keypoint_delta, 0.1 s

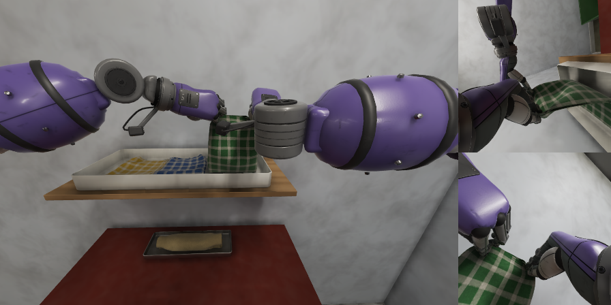R 71 56 434, 0 53 85, 15 -84 53, 0, tips 17 40 125, 25 49 125, 5 48 125, -13 47 122. L -38 56 434, 28 34 90, -95 0 30, 0, tips 15 -41 125, 24 -52 126, 3 -50 126, -13 -47 122. Base. Head 0 20. Camera 621, 0 34 94, 100 0 0

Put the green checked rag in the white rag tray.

R500515494500511490500512492t501525490i494487495m500493496r500500500 L501516490498509498498509498t503474489i495519492m502509495 B500500500 E500500
